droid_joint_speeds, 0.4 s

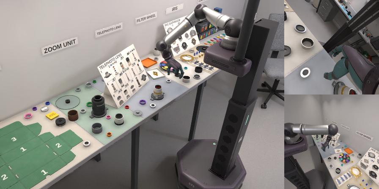R joints 25 91 54 90 114 -82 37, 393 65 105, 1 1 -100, -94 -34 -1, 72, tips 15 3 124, 24 90 125, 6 91 125, -10 40 66, -22 40 59. Torso joints 910. Base. Camera -527 1434 1056, 55 -61 -57, -73 -68 3

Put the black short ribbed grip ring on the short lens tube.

[0.10, -0.24, -0.42, 0.57, -0.99, 0.17, -0.95, 0.25, 0.000, 0.000, 0.000, 0.000, 0.000, 0.000, 0.000, 0.000, 0.000, 0.000, 0.000, 0.000, 0.001, -0.003, 0.003, 0.001, 0.000, 0.000, 0.000]
